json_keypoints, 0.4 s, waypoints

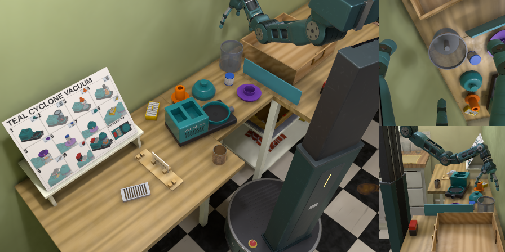R 671 -53 1110, 0 0 -100, -82 58 0, 148, tips 0 -84 153, 73 42 153, -73 42 153. Base. Camera -628 832 2096, 59 -28 -75, -43 -90 0
{"arm": {"points": [671.2, -53.2, 1230.0, 739.9, -101.5, 1110.1, 602.7, -4.9, 1109.9], "thumb": [0.0, -84.2, 152.5], "index": [72.7, 42.0, 152.6], "middle": [-72.7, 42.0, 152.6]}, "base": [0.0, 0.0, 0.000]}

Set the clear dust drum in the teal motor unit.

{"arm": {"points": [657.5, -36.2, 1214.9, 730.3, -78.1, 1095.0, 585.0, 5.9, 1094.9]}, "base": [0.3, 0.0, 0.001]}
